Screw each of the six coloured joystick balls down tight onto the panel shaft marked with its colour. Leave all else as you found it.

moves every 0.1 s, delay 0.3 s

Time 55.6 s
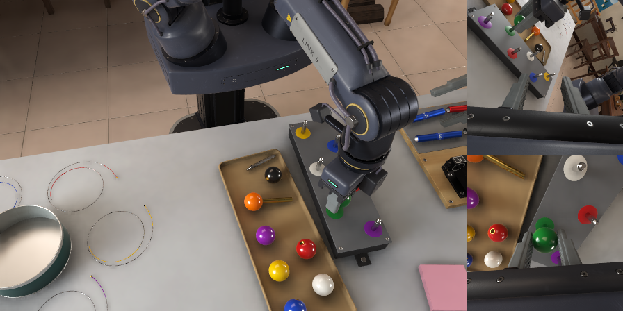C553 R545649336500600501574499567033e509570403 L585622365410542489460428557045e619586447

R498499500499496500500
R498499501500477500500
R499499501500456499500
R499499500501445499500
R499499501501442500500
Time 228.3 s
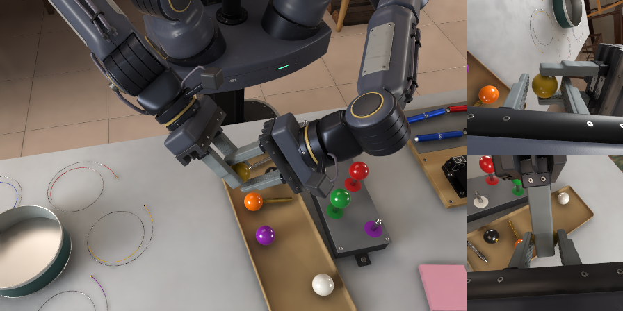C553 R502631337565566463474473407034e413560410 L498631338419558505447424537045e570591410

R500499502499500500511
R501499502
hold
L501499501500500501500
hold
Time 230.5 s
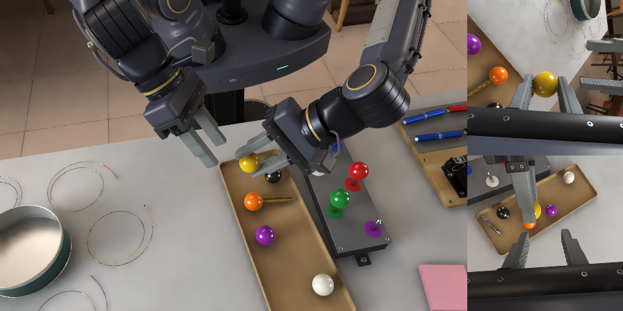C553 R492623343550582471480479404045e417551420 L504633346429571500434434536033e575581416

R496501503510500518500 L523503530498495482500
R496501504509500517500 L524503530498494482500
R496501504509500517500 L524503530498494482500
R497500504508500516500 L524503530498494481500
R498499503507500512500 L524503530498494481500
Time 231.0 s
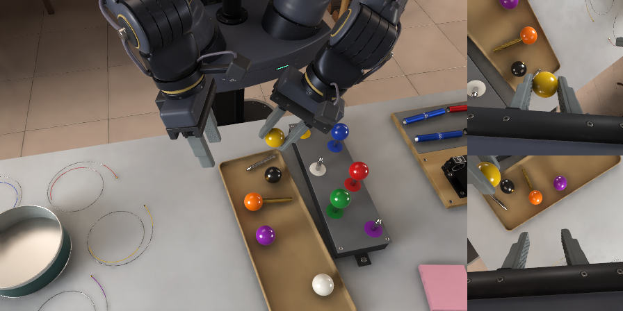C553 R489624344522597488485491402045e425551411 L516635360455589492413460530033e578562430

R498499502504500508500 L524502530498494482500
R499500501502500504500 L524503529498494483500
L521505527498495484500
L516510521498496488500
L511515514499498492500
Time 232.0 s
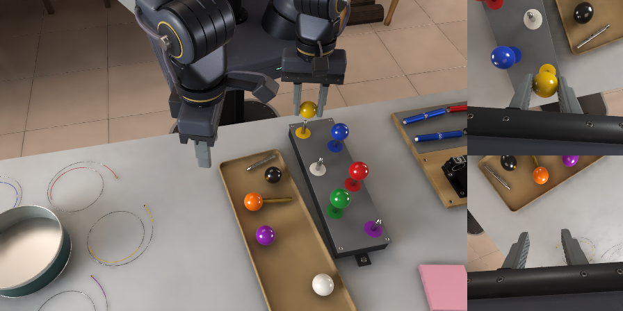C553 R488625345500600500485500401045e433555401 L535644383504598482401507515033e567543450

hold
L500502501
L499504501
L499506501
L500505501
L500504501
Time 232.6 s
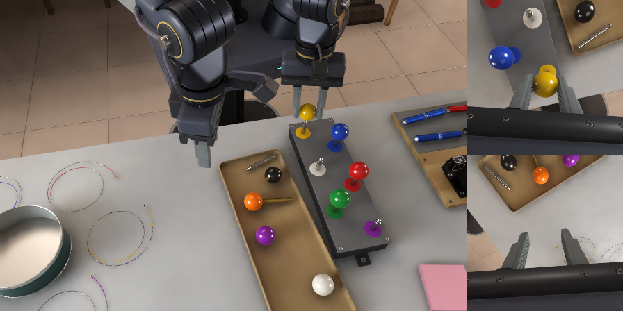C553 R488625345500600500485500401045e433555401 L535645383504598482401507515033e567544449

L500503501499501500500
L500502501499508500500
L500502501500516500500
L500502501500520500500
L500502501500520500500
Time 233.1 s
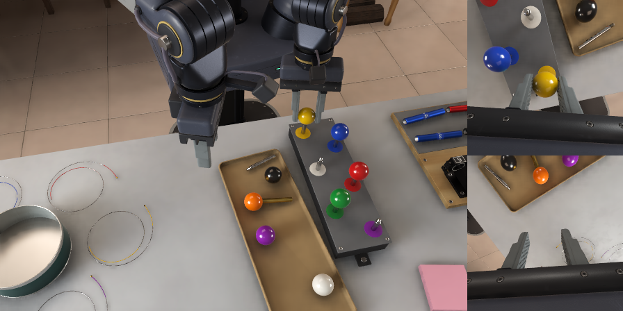C553 R488625345500600500485500401045e433555401 L535647383504598481401507515034e566544448

L500502501500521500500
L500502501500521500500
L500502501500521500500
L500502501500521500500
L500502501500521500500
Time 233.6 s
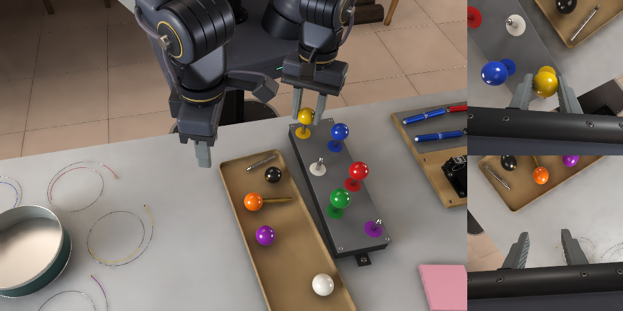C553 R488625345501600500485500401045e433555401 L535647383499598481410507542033e572546448

L500502501500519500500
L500502501500512500500
L500502501500505500500
hold
hold
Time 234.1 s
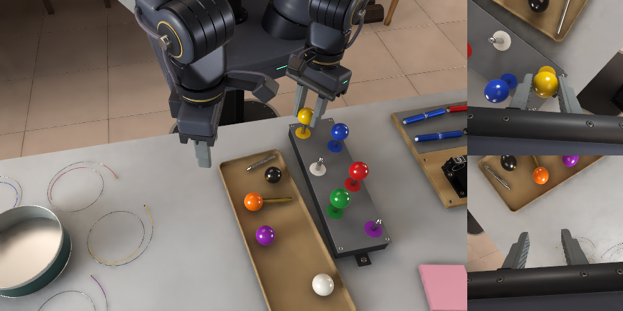C553 R488625345501600500485500401045e433555401 L535647383492598482431507572033e578548447

L500499501
L500497501
L500496501
hold
hold
R500499502 L500498501
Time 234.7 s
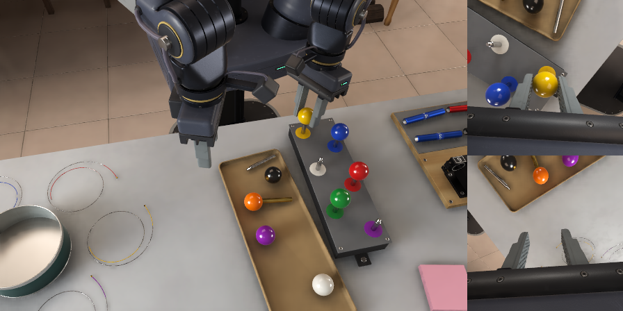C553 R488625345500600500485500401045e433555401 L535647383490598483437507577033e578548447

L500499501500500500512
hold
hold
hold
L501501502501500499500
L501501502505500497500
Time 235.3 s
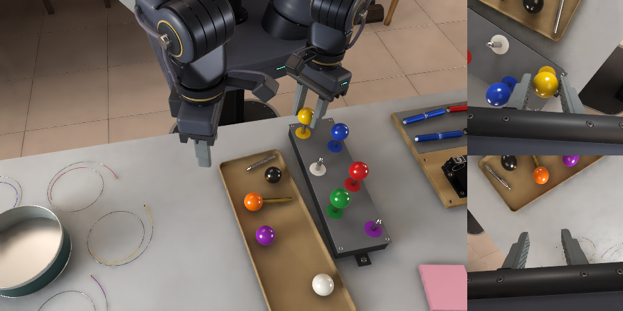C553 R488625346500600500485500401045e433554401 L535647383491598483437507577045e578548447

L500501502509500495500
L500500502511500494500
L501500502511496494500
L501499502508478497500
L501500502503457499500
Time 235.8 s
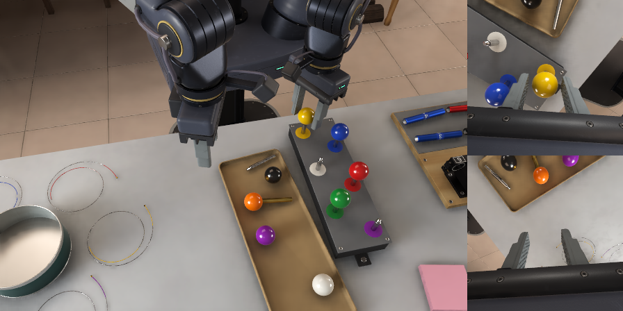C553 R488625345500600500485500401045e433555401 L535648383495600492437504578045e577549444

L500499501500446500500
L500499501500443500500e487495503
L500499501500444500500
L501500501500444500500
L500499501499444500500
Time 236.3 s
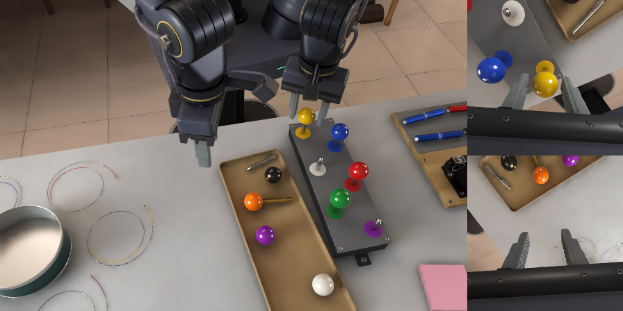C553 R488625346500600500485500401045e433555401 L535648383500600500404500527045e570549441

L500499501500443500500
L500499501500443500500
L501500501500444500500
L500500501500444500500
L500499501500443500500
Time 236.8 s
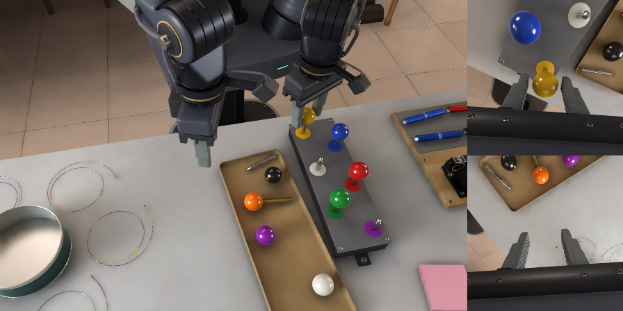C553 R488625345500600500485500401045e433555401 L535648383500600501426500432045e562546444

L500499501500445500500
L501499501500443500500
L501500501500444500500
L500500501500445499500e483499502
L500500502500443499500
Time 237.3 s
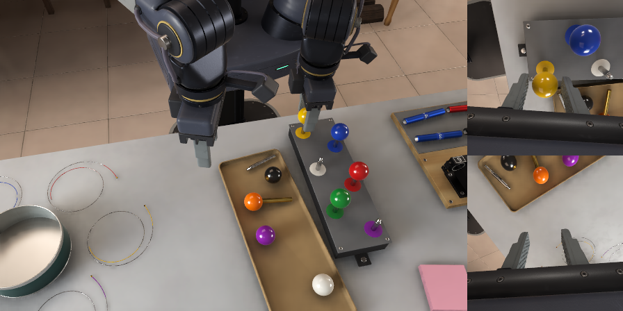C553 R488625345500600500485500401045e433555401 L535648383500600500508500400045e553545445

L501499501500447500460e477500503
L501499501499464500460
L500499501499485500460e486501502
hold
hold
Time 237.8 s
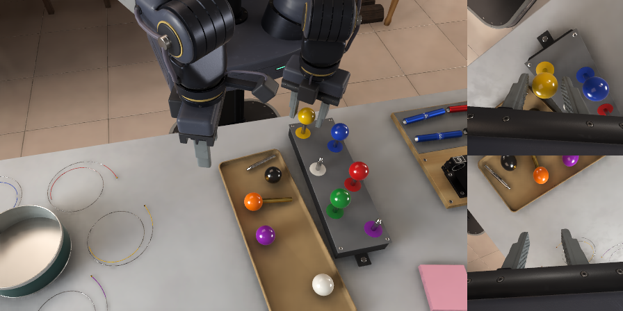C553 R488625345500600500485500401045e433555401 L535648383500600501589500453045e542544447

L501499501500500500465
hold
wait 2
L500500501500523500500
L500500501500546500500
L500500501500556500500
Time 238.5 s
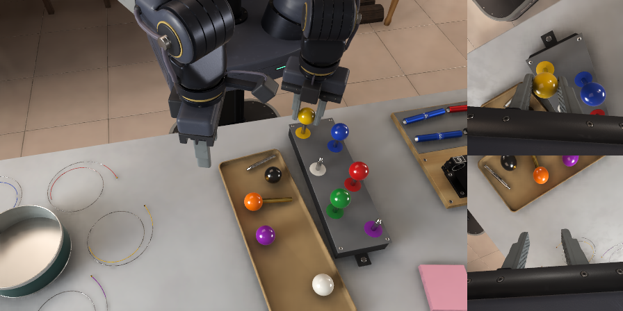C553 R488625345501600500485500401045e433555401 L535648383500600500594500466034e539544448

L500500501500556500500
L500500501500557500500
L500500501500557500500
L500500501500556500500
L500500501500557500500
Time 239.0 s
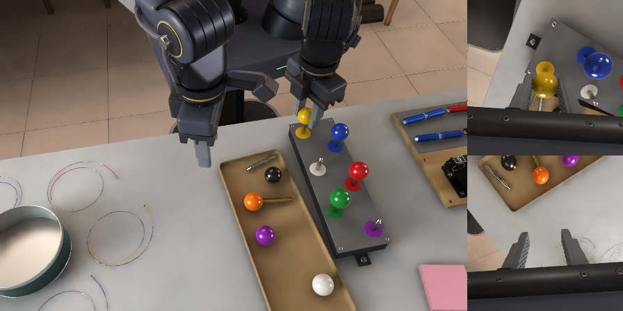C553 R488625345501600500485500401045e433555401 L535648383500600500548500412034e546544447

L500500501500557500500
L500500501500556500500
L500500502500557501500
L500500502500557501500
L500500502500556500500
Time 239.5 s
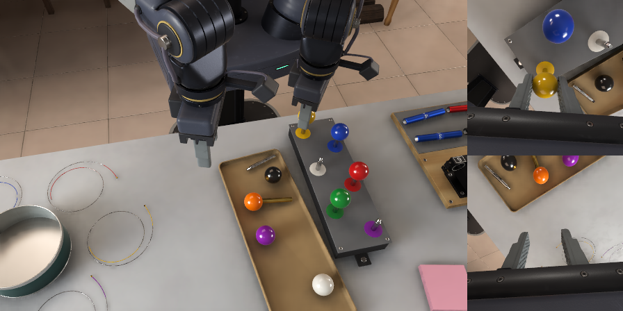C553 R488625345501600500485500401045e433555401 L535648383500600500451500413034e556545445

L500500502500558500500
L500500502500558500500
L500500502500556500500
L500500502500556500500
L500500502501556500500
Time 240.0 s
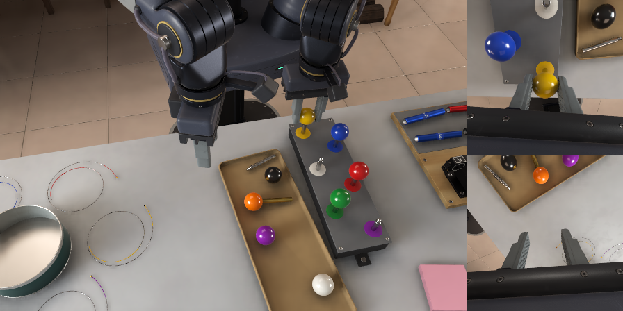C553 R488625345501600500485500401045e433555401 L535648383500600500400500498034e565547443

L501500502501558500500
L501500502500557500500
L501500501500557500500
L501500501500557500500e518512493
L501500501500556500500
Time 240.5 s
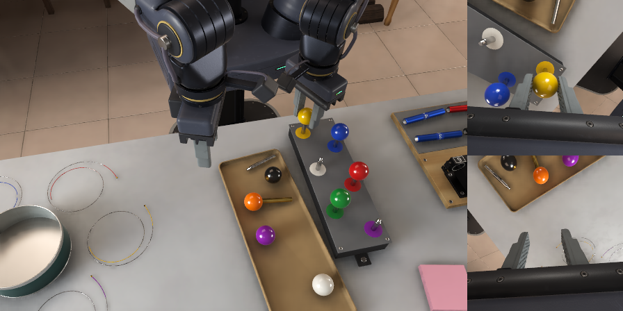C553 R488625345501600500485500401045e433555401 L535648383500600500445500584034e573551440

L501500501500557500500
L500500501500558500500
L500500501500557500500
L500500501500557500500
L500500501500556500500
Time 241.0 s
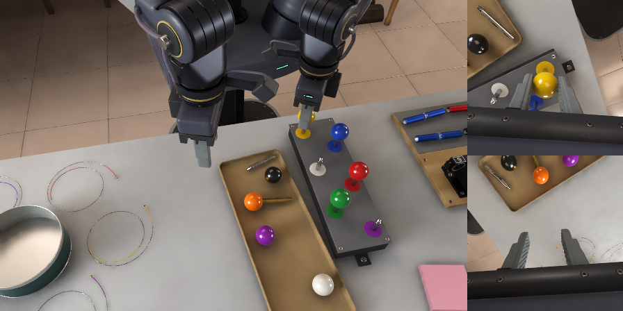C553 R488625345501600500485500401045e433554401 L535648383500600500543500590034e581556437

L500500501500557500500
L500500501500557500500
L500500501500557500500
L500500501500554500511e512517494
L500500501500535500500
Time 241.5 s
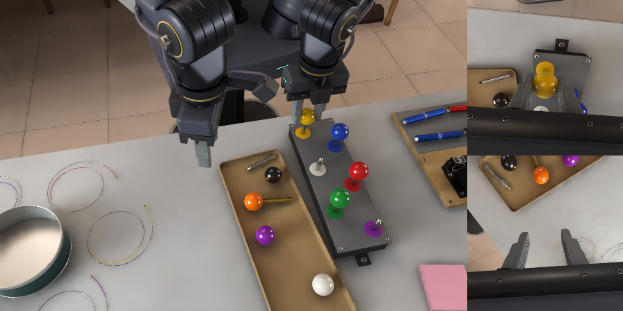C553 R488625345501600500485500401045e433554401 L535648383500600500600500510034e588562435

hold
hold
L500500501500500500500
hold
L500499501500496500500
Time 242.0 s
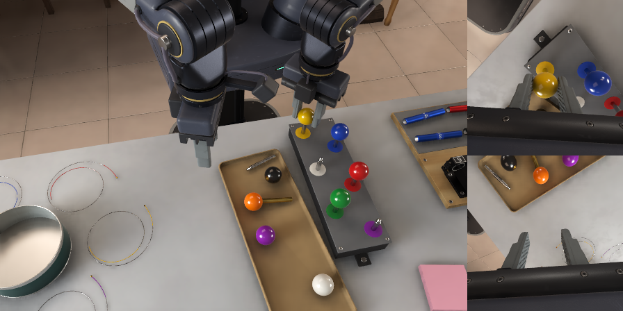C553 R488625345500600500485500401045e433555401 L535648383500600500582500442039e592568433

L500499501500477500500
L500499501500456500500
L501499502500445500500
L501499501500443500500
L500499501500443500500
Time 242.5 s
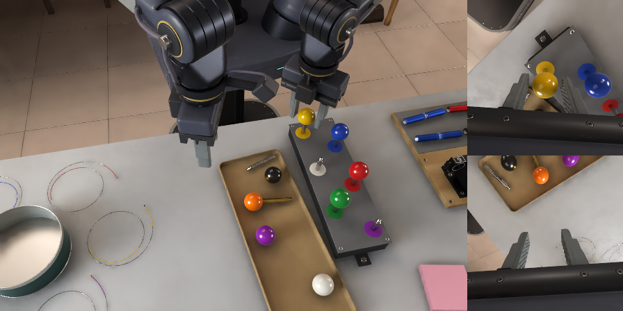C553 R488625345500600500485500401045e433555401 L535648383500600500588500453045e591567433

L500499501500443500500
L500499501500443500500
L501499501500444499500e489490503
L500499501500444499500
L500500501500443500500
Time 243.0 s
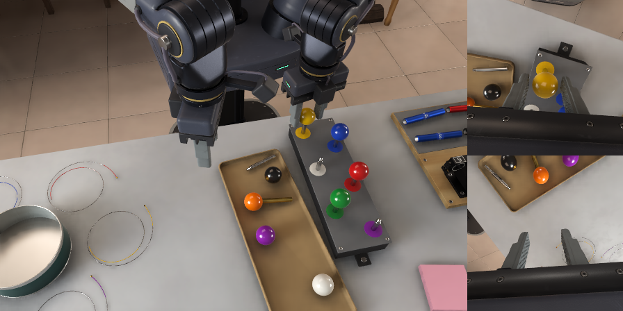C553 R488625345500600500485500401045e433555401 L535648383500600500587500550045e585560436

L500500501499443500500
L501499501500443500500
L500499501500443500500
L500499501500443500500
L500499501500443500500
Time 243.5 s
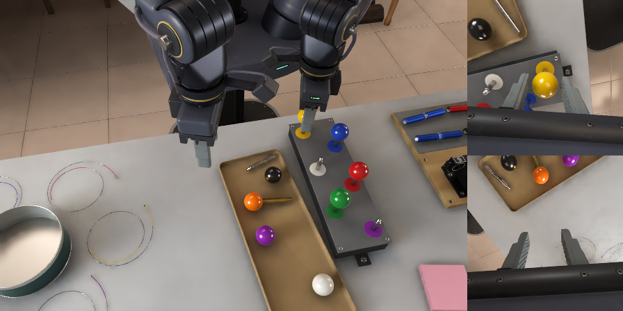C553 R488625345500600500485500401045e433554401 L535648383500600500504500600045e578554439

L501499501500444500500
L500499501500444500500
L500499501500443500500
L500499501500444500500
L501499501500443500500
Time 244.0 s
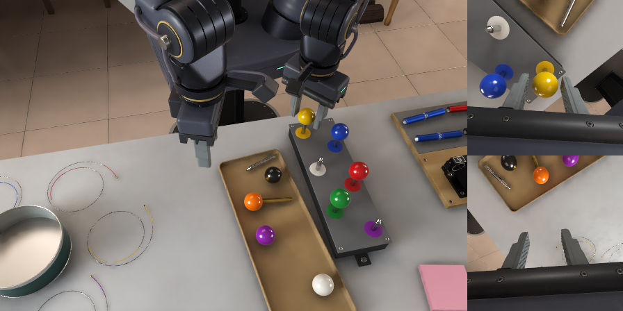C553 R488625345500600500485500401045e433554401 L535648383500600500417500555045e570550441

L501500501500443500500
L500500501500443500500
L500499501500444500500
L500499501500443500500e485497503
L500499502500444500500
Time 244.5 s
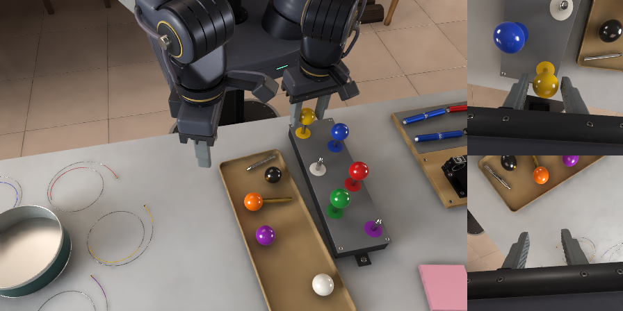C553 R488625345500600500485500401045e433554401 L535648383500600500410500457045e562546443

L501500502500443500500
L500499501500443500500
L500500501500442500500
L500500501500443500500
L501500501500443500500
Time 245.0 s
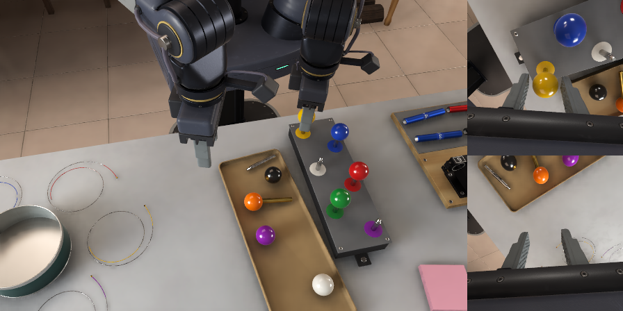C553 R488625345500600500485500401045e433555401 L535648383500600500488500401045e553544445

L501499501500444499500
L500499501500447499460
L500499501500465500460e481502502
L501499501499484500460
hold
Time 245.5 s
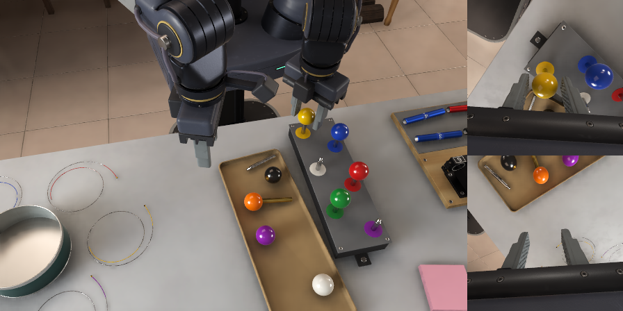C553 R488625345500600500485500401045e433555401 L535648383500600500579500439045e542544447

L501499501500499500500
L500499501500500500466
hold
hold
hold
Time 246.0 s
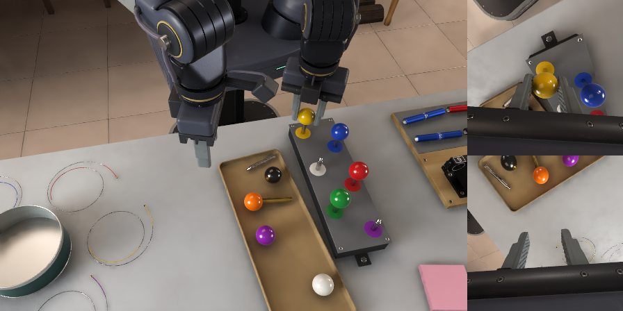C553 R488625345501600500485500401045e433555401 L535648383500600500595500468034e536545448

L500499501500523500500
L500499501500546500500
L500500501500557500500
L500500501500557500500
L500500501500557501500
L500500501500557501500
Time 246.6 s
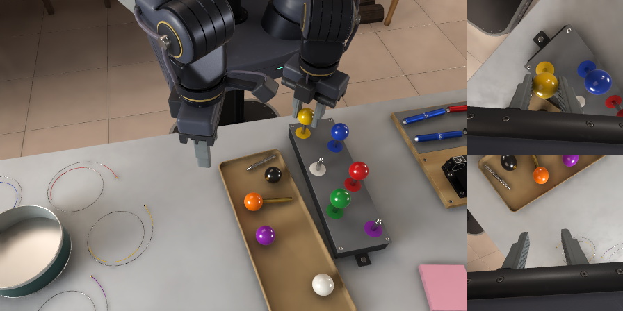C553 R488625345501600500485500401045e433555401 L535648383500600500574500433034e540544448

L500500501500557500500
L500500501500557500500
L500500501500557500500
L500500502500557500500
L500500502500557500500
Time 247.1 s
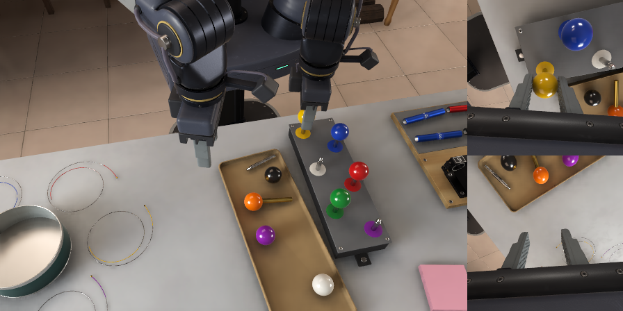C553 R488625345501600500485500401045e433555401 L535648383500600500481500402034e551544446

L500500502501556500500
L500500502501556500500
L500500502500556500500
L500500502500556500500
L500500502501558500500
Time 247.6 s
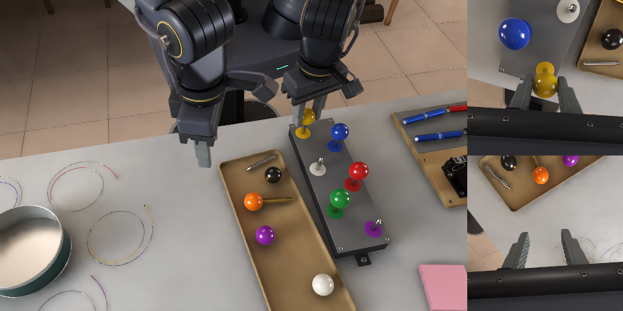C553 R488625345501600500485500401045e433555401 L535648383500600500406500466034e560546444

L501500502501557500500
L501500502500557500500
L501500502500557500500
L501500502500556500500
L501500502500557500500
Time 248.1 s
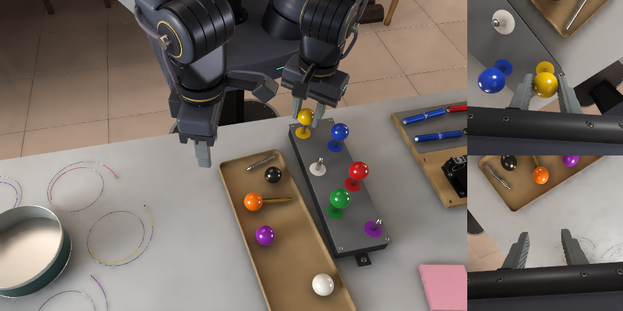C553 R488625345501600500485500401045e433554401 L535648383500600500422500562034e569549441

L501500501500557500500
L501500501500556500500
L501500501500557500500
L501500501500557500500
L501500501500556500500
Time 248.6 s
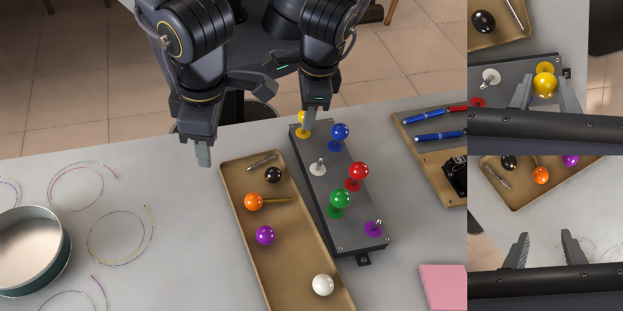C553 R488625345501600500485500401045e433554401 L535648383500600500512500599034e577553439

L501500501500557500500
L500500501500557500500
L500500501500558500500
L500500501500557500500
L500500501500557500500
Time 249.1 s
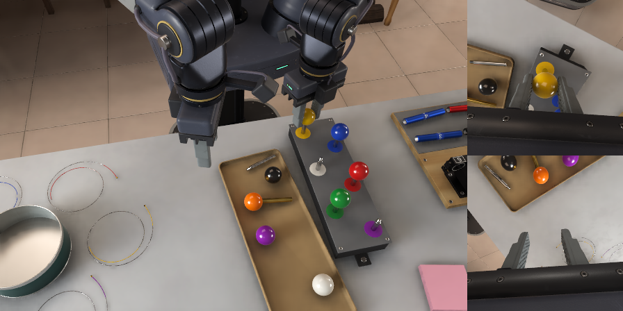C553 R488625345501600500485500401045e433555401 L535648383500600500591500542034e584559436

L500500501500554500511e513516494
L500500501500534500500
hold
hold
hold
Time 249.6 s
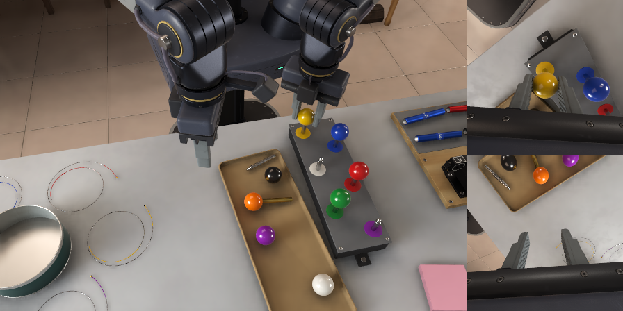C553 R488625345500600500485500401045e433555401 L535648383500600500585500448034e590565434

L500499501500500500500
L500499501500496500500
L500499501500477500500
L500499501500457500500
L500499501499446500500
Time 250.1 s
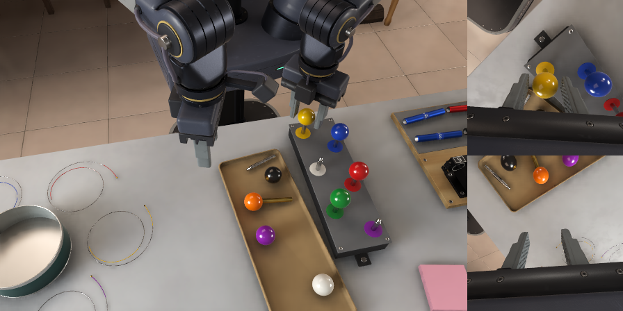C553 R488625345500600500485500401045e433555401 L535648383500600500583500444045e591566433

L501499501499444500500
L500499501500443500500
L500499501500443500500
L500499501500444500500
L500499502500444500500
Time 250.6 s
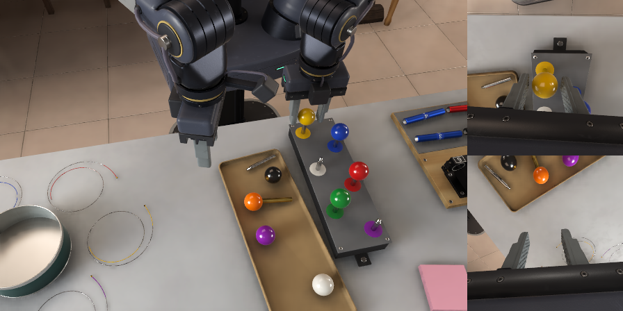C553 R488625345500600500485500401045e433555401 L535648383500600500599500512045e586561436

L500500501500444500500
L501499501500444500500
L501499501500444500500
L500499501500443500500
L500499501500444500500e488494503
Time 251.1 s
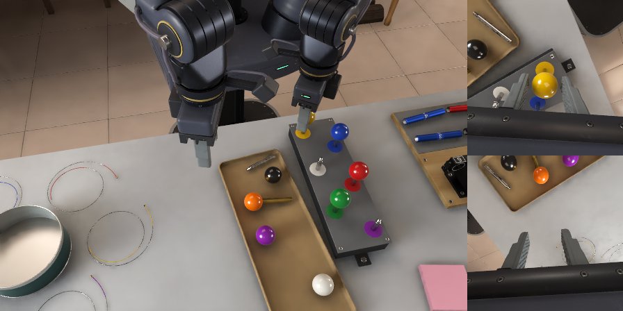C553 R488625345500600500485500401045e433555401 L535648383500600500532500595045e579555438

L500499501500443500500
L500500501500444500500
L500500501500444500500
L501499501500443500500
L501499501500442500500
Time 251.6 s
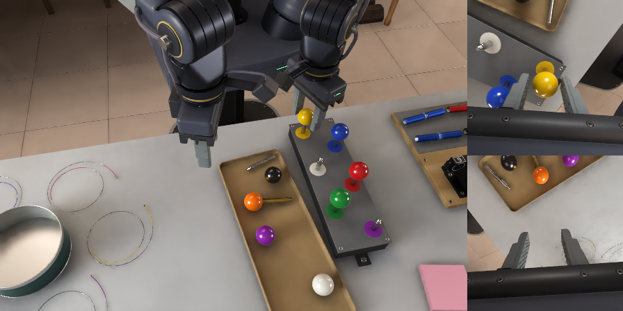C553 R488625345500600500485500401045e433555401 L535648383500600500436500576045e572551441

L500499501500443500500
L500499502500444500500
L500499501500444500500
L500499501500444500500
L500500501500443500500
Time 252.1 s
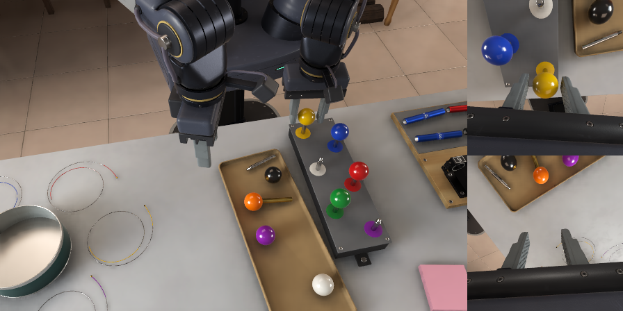C553 R488625345500600500485500401045e433555401 L535648383500600500401500485045e564547443

L501500501500444500500
L501499501500444500500
L500499501500443500500
L500499501500444500500
L500500501500443500500
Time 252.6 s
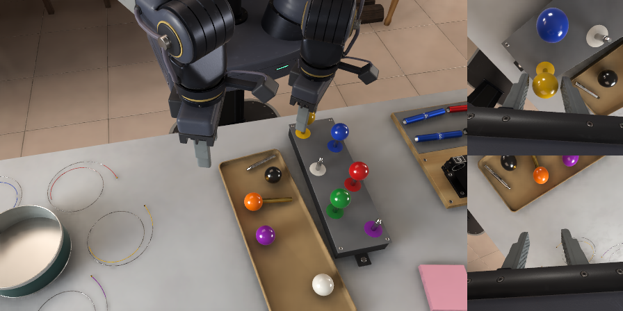C553 R488625345500600500485500401045e433555401 L535648383500600500461500408045e554545445

L500500501500443500500
L501500502500443499500
L501499502500443499500
L500499501500447500460
L500499501499464500460
